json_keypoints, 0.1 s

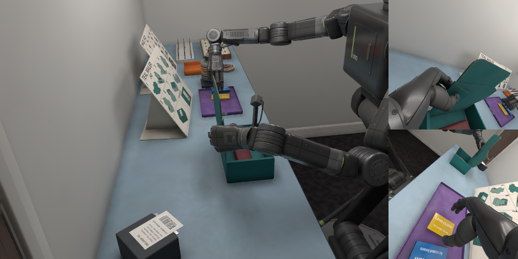R 507 -441 973, 0 0 -100, 10 100 0, 68, tips 15 5 125, 24 88 125, 6 88 125, -10 40 66, -21 39 60. L 558 177 1080, -1 -93 -37, -100 -1 3, 1, tips 17 -36 122, 20 -52 125, 5 -52 123, -12 -52 119, -28 -54 108. Base. Camera 636 1140 1617, 1 -88 -48, -100 4 -8
{"right": {"points": [507.7, -440.9, 1092.6, 503.0, -484.5, 972.6, 511.7, -397.1, 972.7], "thumb": [15.0, 5.4, 124.5], "index": [23.9, 88.1, 125.4], "middle": [6.4, 88.3, 125.4], "ring": [-9.7, 40.3, 65.7], "little": [-21.2, 39.3, 59.6]}, "left": {"points": [559.0, 288.9, 1123.7, 547.8, 177.2, 1080.1, 569.0, 177.3, 1079.5], "thumb": [16.6, -35.8, 122.2], "index": [20.4, -51.9, 124.8], "middle": [5.2, -52.0, 122.9], "ring": [-12.1, -52.1, 118.5], "little": [-27.6, -54.3, 108.2]}, "base": [0.0, 0.0, 0.000]}

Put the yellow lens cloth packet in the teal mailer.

{"right": {"points": [508.7, -441.1, 1086.8, 503.8, -485.0, 966.8, 512.6, -397.0, 966.8], "thumb": [15.1, 5.5, 124.5], "index": [23.9, 88.7, 125.4], "middle": [6.4, 88.5, 125.4], "ring": [-9.7, 40.1, 65.6], "little": [-21.0, 39.4, 59.7]}, "left": {"points": [559.0, 286.7, 1118.0, 547.9, 175.2, 1074.0, 567.9, 175.3, 1073.2], "thumb": [13.5, -64.3, 108.6], "index": [18.6, -29.9, 112.8], "middle": [4.9, -38.9, 114.8], "ring": [-11.5, -47.2, 115.8], "little": [-27.6, -54.1, 108.1]}, "base": [0.0, -0.2, 0.000]}
